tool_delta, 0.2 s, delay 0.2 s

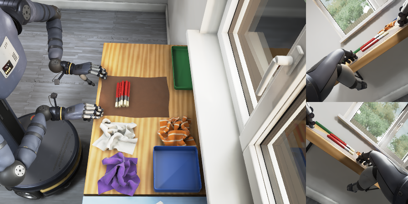R -218 1108 728, 70 70 8, 70 -71 8, 81, tips 15 -1 125, 21 95 125, 4 95 125, -12 95 122, -27 92 108. L -223 1108 942, 71 70 -7, -70 71 6, 81, tips 15 1 125, 21 -95 126, 4 -96 126, -13 -95 122, -27 -93 108. Base. Camera 1846, 4 80 59, 100 -5 0

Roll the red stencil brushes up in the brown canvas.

R502489492501500500496t500500500i500497500m500496500r500500500l499504498 L502512491499500500496t500500500i500503501m500505500r500500500l499496498
